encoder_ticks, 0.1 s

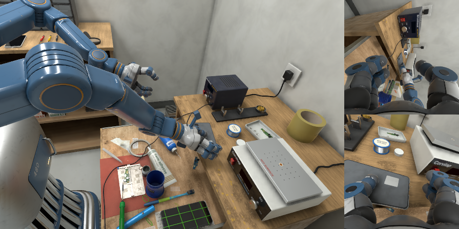R joints -13 73 -7 77 40 -42 39, 735 -79 139, 89 -17 -42, -7 -97 25, 85, tips 0 -55 116, 15 53 117, -15 53 117. L joints 66 63 59 120 -7 -28 105, 581 207 209, 88 -33 -34, 32 -12 94, 50, tips 0 37 116, 15 -35 117, -15 -35 118. Torso joints 122. Camera 450 -478 660, 25 71 -66, 96 -26 8
1904,2879,1972,2920,2499,1574,2488,85,0,-55,116,15,53,117,-15,53,117,2793,2759,2714,3408,1973,1730,3239,50,0,37,116,15,-35,117,-15,-35,118,122

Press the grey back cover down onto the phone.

1906,2886,1972,2915,2497,1574,2490,86,0,-55,116,15,53,117,-15,53,117,2792,2760,2714,3406,1973,1731,3239,50,0,37,116,15,-35,117,-15,-35,118,122
